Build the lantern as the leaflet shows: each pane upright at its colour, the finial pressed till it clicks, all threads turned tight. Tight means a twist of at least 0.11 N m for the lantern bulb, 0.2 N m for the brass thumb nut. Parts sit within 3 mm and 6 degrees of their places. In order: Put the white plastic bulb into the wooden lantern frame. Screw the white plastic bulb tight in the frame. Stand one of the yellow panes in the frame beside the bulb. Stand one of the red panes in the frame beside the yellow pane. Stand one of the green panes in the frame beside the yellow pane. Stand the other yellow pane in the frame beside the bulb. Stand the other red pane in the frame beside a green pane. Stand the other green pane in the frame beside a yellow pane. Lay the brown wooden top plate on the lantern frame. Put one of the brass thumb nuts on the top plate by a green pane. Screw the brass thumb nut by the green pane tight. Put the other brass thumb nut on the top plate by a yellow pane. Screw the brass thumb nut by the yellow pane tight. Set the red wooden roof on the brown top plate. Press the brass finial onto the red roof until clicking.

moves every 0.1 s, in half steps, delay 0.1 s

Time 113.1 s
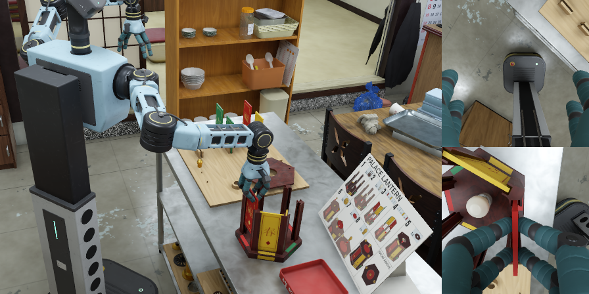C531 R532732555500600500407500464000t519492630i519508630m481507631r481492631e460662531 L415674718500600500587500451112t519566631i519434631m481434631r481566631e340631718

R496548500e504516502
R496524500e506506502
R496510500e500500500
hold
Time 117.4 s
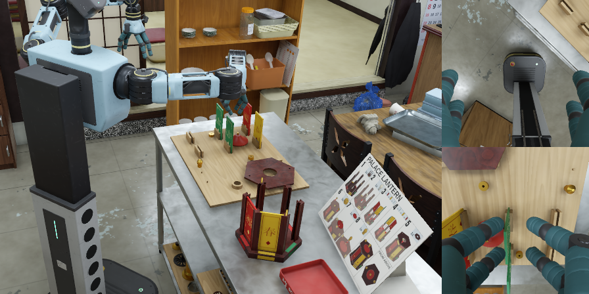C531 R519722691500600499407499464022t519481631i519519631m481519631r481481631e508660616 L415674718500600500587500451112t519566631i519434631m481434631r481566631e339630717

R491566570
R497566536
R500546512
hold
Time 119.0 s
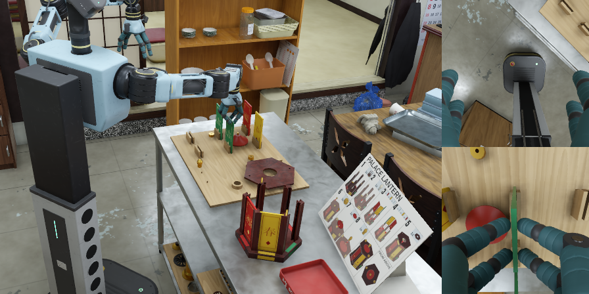C531 R518743706499600500407499464005t519488629i519509628m481510628r481490628e499670633 L415674718500600500587500451112t519566631i519434631m481434631r481566631e339630717

Rt500498501i500502501m500502501r500498501
Rt500507498i500489496m500490496r500511496
Rt500514494i500479490m500480491r500521490
Rt500502501i500498501m500499501r500502501
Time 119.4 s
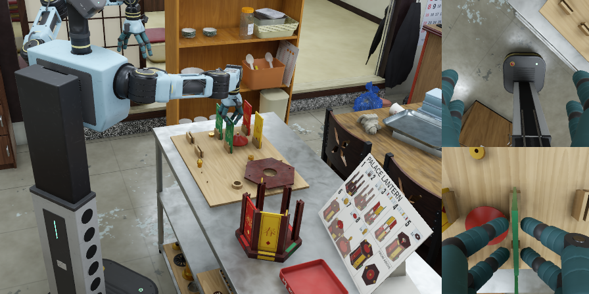C531 R518743706499600500407499464008t519487630i519511630m481511629r481488630e499670633 L415674718500600500587500451112t519566631i519434631m481434631r481566631e339630717

Rt500499501i500501501m500501501r500500501
Rt500504498i500492497m500493497r500509496
Rt500511494i500482490m500483491r500519490
Rt500512494i500481489m500481490r500519489
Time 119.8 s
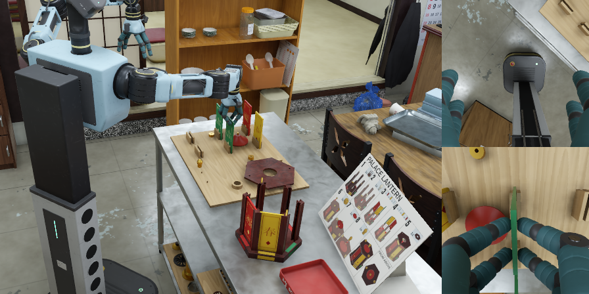C531 R518743706500600500407500464002t519490630i519508630m481509629r481491630e499670633 L415674718500600500587500451112t519566631i519434631m481434631r481566631e339630717

Rt500510495i500482490m500483491r500518490
hold
Ri500483491
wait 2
R498476498
R498450498
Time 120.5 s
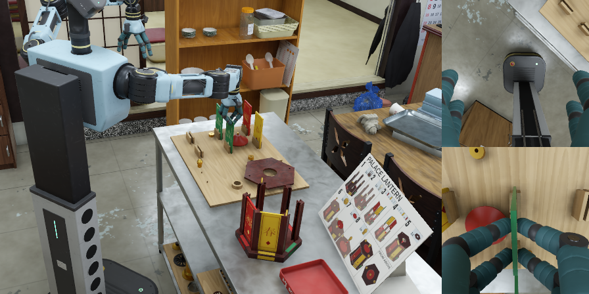C531 R518744706500600500407499464000t519491629i519507629m481507629r481492629e499670633 L415674718500600500587500451112t519566631i519434631m481434631r481566631e339630717

R498412496
R498382492
R501360484500502498500
R505352472500504498500
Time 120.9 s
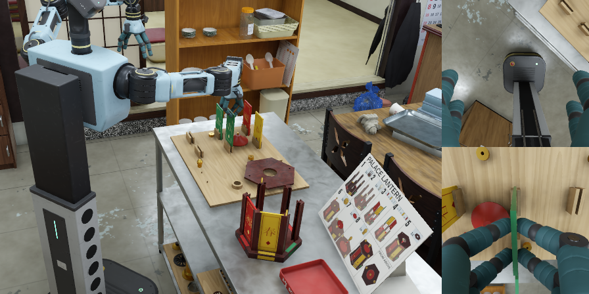C531 R518732706500600500407500464000t519491629i519507629m481507629r481492629e501665631 L415674718500600500587500451112t519566631i519434631m481434631r481566631e339630717

R510354454500508500500
R516360437498512500500
R525376413498516500500
R530394395498520500500e523462413
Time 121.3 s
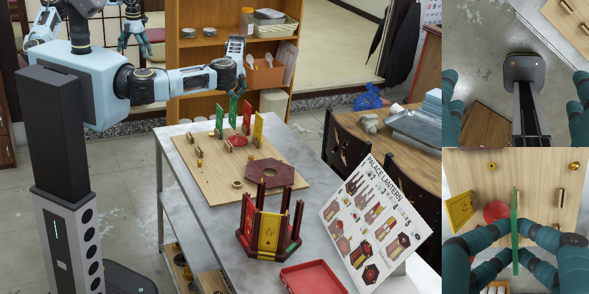C531 R520708700501600501405501468000t519491629i519507629m481507629r481492629e505656623 L415674718500600500587500451112t519566631i519434631m481434631r481566631e339630717

R535418377498524502500e522474397
R537438365498526502500
R539460355498526502500
R542476351498528500500
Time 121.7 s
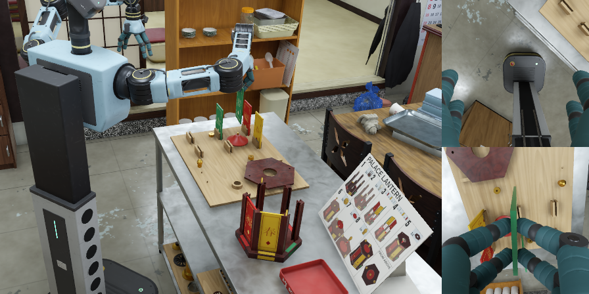C531 R525693681501600501402501480000t519491629i519507629m481507629r481492629e509651607 L415674718500600500587500451112t519566631i519434631m481434631r481566631e339631717

R544488350498528500500
R544494350498530500500
R542496349498530502500
R540498349498530502500
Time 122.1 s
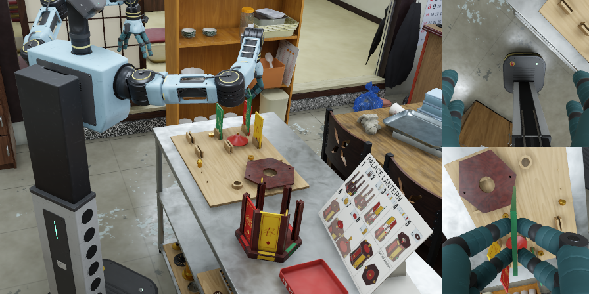C531 R533690657501600501400501496000t519491629i519507629m481507629r481492629e509654586 L415674718500600500587500451112t519566631i519434631m481434631r481566631e339631717

R540498349498528502500
R542500347498528500500
R542500347498528500500
R542500347498530500500
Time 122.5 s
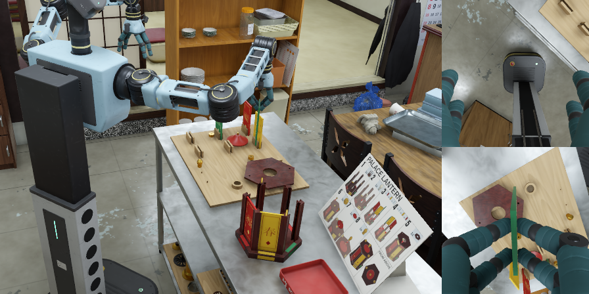C531 R540690632500600501401500513000t519491629i519507629m481507629r481492629e504658568 L415674718500600500587500451112t519566631i519434631m481434631r481566631e339631717

R542498349498530500500
R542500349498530500500
R542500349498528500500
R542500347498528500500e460486452 Le500500500
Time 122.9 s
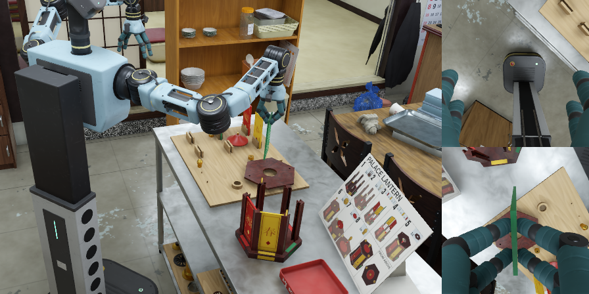C531 R548690607500600501404500529000t519491629i519507629m481507629r481492629e497661556 L415674718500600500587500451112t519566631i519434631m481434631r481566631e339631717

R542498347498530500500e462466457 Le500500500
R542498347498530498500t500509496i500483490m500483490e465448465
R542496347498530498500e471452475
R542494349498528498500
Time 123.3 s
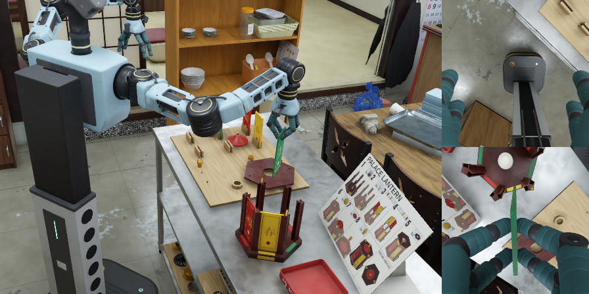C531 R555690583499600501410499545000t519491629i519507629m481507629r481492629e490657549 L415674718500600500587500451112t519566631i519434631m481434631r481566631e339631717

R542496351498528498500
R539500361498526498500
R530514391496520498500
R517526429496514498500
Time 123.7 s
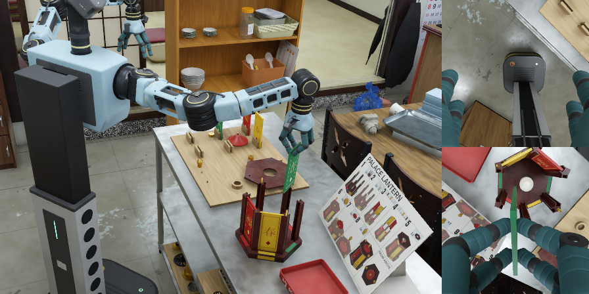C531 R562690559499600501419499558000t519491629i519507629m481507628r481492629e489653548 L415674718500600500587500451112t519566631i519434631m481434631r481566631e339631717

R505524462
hold
hold
hold
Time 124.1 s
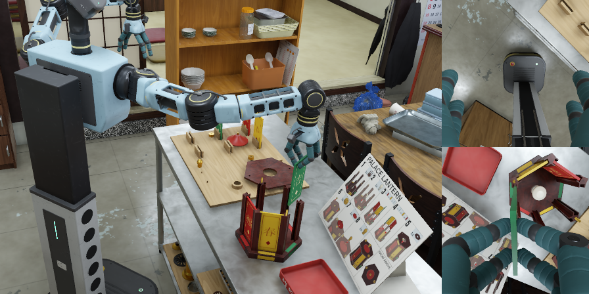C531 R565694549500600500422500563000t519491629i519507629m481507628r481492629e489653548 L415674718500600500587500451112t519566631i519434631m481434631r481566631e339631718

hold
hold
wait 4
R496514502500504500500
R498530502502506500500
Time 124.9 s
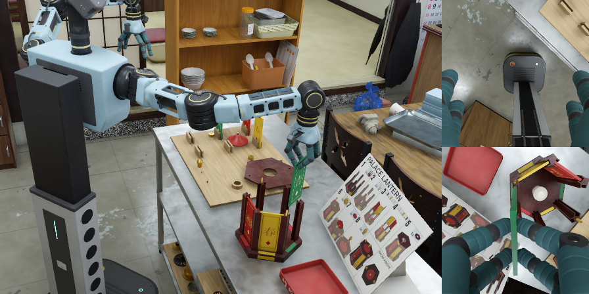C531 R565694549500600499422501563000t519491629i519507629m481507628r481492629e489653548 L415674718500600500587500451112t519566631i519434631m481434631r481566631e339631718

R500542502
R500548500
R498558500
R496570498e498520496
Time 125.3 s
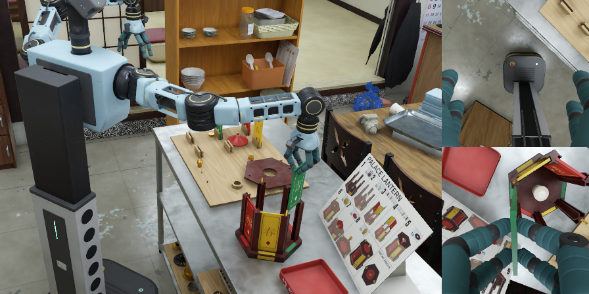C531 R565700550500600500424500565000t519491629i519507629m481507628r481492629e489654548 L415674718500600500587500451112t519566631i519434631m481434631r481566631e339631717

R494590500500500500500
R494608500
R494622500
R494624498
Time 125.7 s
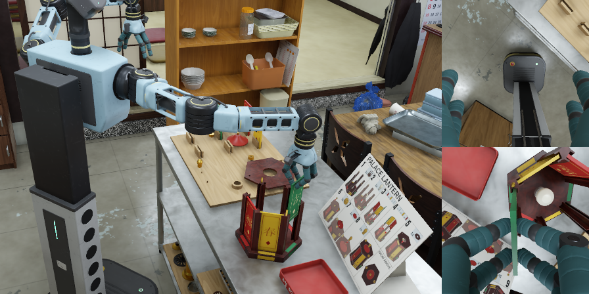C531 R565715550500600500424500565000t519491629i519507629m481507628r481492629e489657547 L415674718500600500587500451112t519566631i519434631m481434631r481566631e339631717

R496610498
R494590498e513524515
R496566498
R496546498
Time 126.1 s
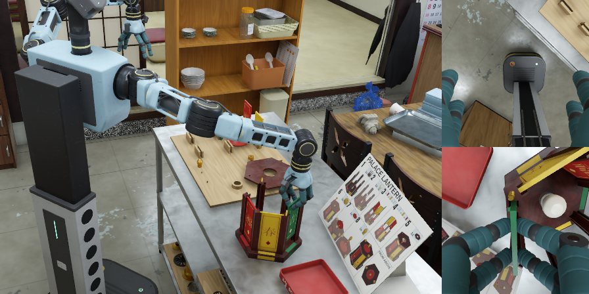C531 R565735550500600500424500565000t519491629i519507629m481507628r481492629e491660549 L415674718500600500587500451112t519566631i519434631m481434631r481566631e339631717

R496524498
hold
hold
hold
